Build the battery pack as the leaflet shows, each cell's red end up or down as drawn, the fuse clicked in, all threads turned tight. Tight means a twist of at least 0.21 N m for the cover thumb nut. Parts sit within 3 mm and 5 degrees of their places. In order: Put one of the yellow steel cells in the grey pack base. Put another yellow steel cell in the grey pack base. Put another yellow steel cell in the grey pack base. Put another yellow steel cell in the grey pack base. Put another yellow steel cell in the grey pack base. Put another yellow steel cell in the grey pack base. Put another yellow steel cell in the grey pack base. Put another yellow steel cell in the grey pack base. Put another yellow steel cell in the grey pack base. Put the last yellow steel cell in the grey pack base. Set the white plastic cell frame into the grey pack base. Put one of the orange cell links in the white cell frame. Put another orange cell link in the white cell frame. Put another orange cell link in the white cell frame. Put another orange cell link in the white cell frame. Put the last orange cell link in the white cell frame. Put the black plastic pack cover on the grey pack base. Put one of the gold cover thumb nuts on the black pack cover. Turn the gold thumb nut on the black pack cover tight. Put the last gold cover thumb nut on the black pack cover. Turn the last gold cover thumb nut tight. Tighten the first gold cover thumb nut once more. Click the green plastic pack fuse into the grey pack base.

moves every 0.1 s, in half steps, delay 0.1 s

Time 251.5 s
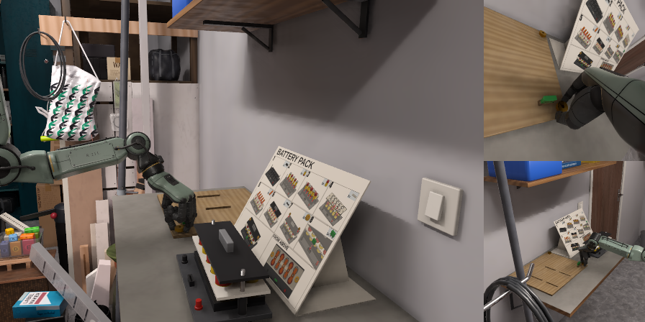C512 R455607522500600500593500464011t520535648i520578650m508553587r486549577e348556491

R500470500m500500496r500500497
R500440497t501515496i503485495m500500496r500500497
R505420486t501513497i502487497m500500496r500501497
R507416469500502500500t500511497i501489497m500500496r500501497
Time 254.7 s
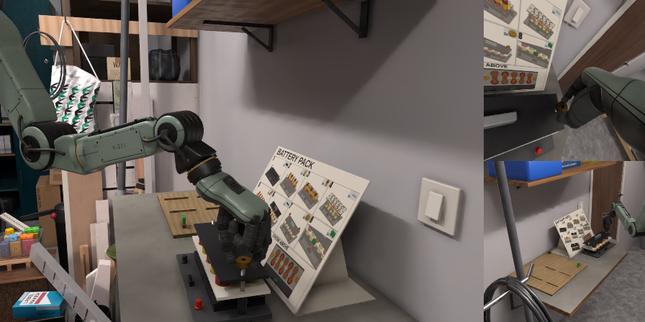C512 R500582420500600500591500460013t520535649i520578650m508554576r486552568e394539465

Rt500503499i501496499m500499504r500498503
Rt500502499i500497499m500499505r500499504
R500502500i500498499m500499505r500499504
R498504501t500502500m500500505r500499504
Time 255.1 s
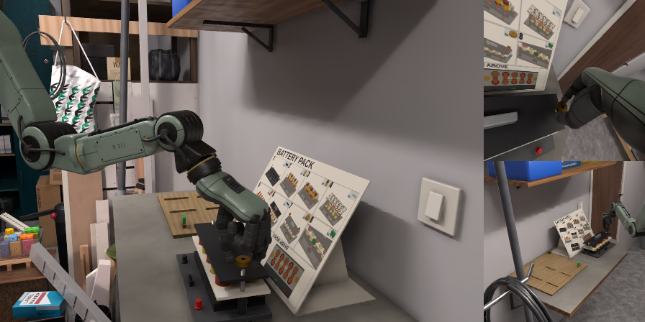C512 R500582420500600500591500460013t520534649i520578650m508553581r486550572e394539465

R498504501t500504499i500496499
R498504501t501508498i501492498m500501500r501500500
R500504500t501509498i501491498m500500496r500501497
R500504500
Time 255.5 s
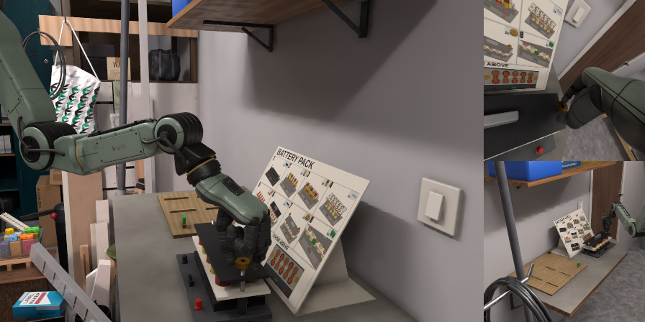C512 R500583420500600500591500460012t520535648i520579650m508553584r487549574e394539465

R500504500t500509498i501490498m500500496r500501497
R498506501m500500496r500501497
R498506501t500508498i501491498r500501497
R500506500t500507498i501492498m500501497r500501497
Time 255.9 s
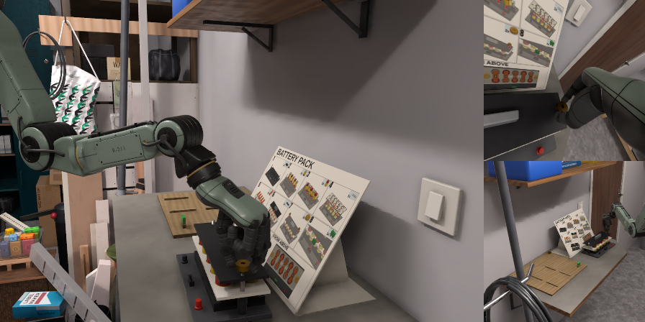C512 R500585420500600500591500460011t520535649i520578650m509553578r487551570e394539465

R500504500501508502500t500506499i501494499m500501499
R500502500500524500500t501505499m500501500r500500501
R498500501500534500500i501495499m500500502r500499502
R498500501500536500500t501505499i500496499m500499503
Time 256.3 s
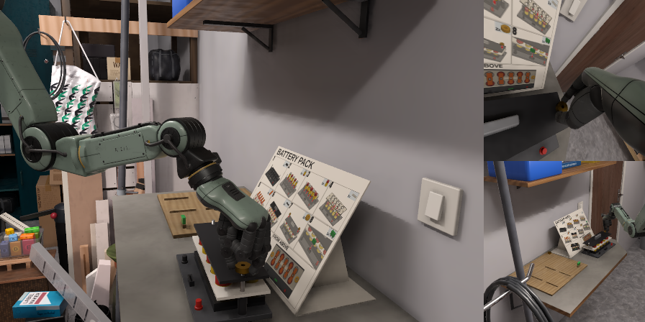C512 R500585420500600500586500449013t519534649i521578650m509554577r487551568e394539466

R500500503500528500500t501503499i500496499m500499504r500499503
Ri500497499m499499504r500499503
R500500500m499500504r500499504
Rt501504500i500495499
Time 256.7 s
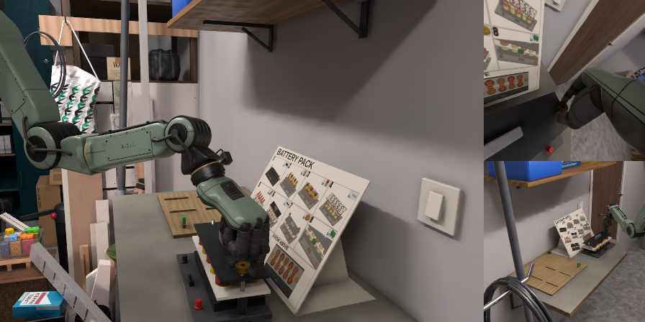C512 R500585420500600500577500436012t519534648i520579650m508552581r487550572e395539468

Rt501507499i501492499m500500501r500500501
Rt502510498i502490498m500501497r500501497
Rt502508498i501491498m500500496
Rt501504499i500496499m500500499r500500499
Rt500499500i500501500m500500502r500499502
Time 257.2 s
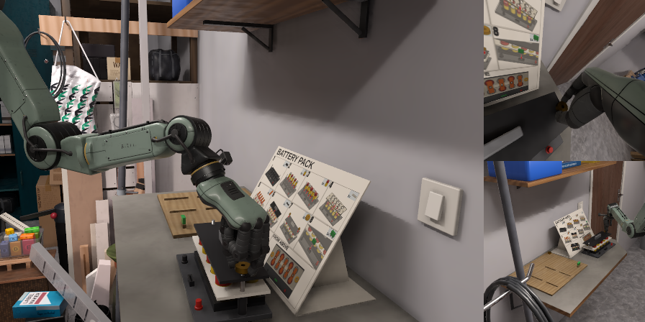C512 R500585420500600500577500436012t519535649i521578650m508553580r487550571e395539468

Ri500501500r500499503
Rt500499500i500501500m500500502
Rt500499500i500501500
Rt500498500i499501500
